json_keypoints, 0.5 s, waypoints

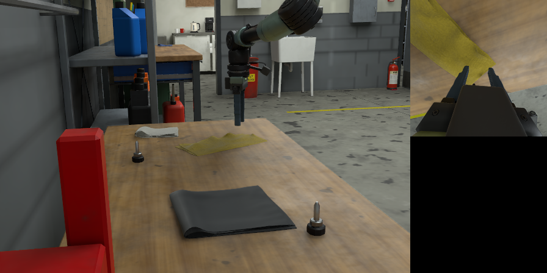R 238 -116 809, -1 0 -100, -73 -68 1, 46. Camera 1037 1028 1104, -49 -84 -24, -86 51 -3
{"arm": {"points": [238.7, -115.8, 928.6, 261.9, -93.6, 808.4, 213.6, -138.6, 808.8]}}

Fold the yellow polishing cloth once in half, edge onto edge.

{"arm": {"points": [255.6, -123.4, 914.1, 290.8, -110.0, 793.8, 218.8, -138.2, 794.4]}}
